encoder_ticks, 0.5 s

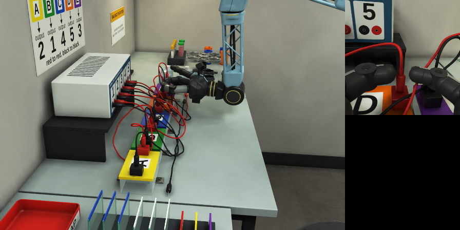R joints -7 69 -10 115 -11 -98 99, 825 41 113, 97 24 4, 25 -97 0, 17, tips 0 -21 158, 30 124 157, 0 19 160, -30 125 157. Torso joints 578. Base. Camera 214 1235 550, 39 -83 -39, -90 -44 2
1970,2832,1930,3357,1927,936,3173,17,0,-21,158,30,124,157,0,19,160,-30,125,157,578,0,0,2048

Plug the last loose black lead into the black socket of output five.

1940,2783,1904,3463,1923,932,3133,15,0,-20,158,30,125,157,0,19,160,-30,124,157,581,0,0,2048
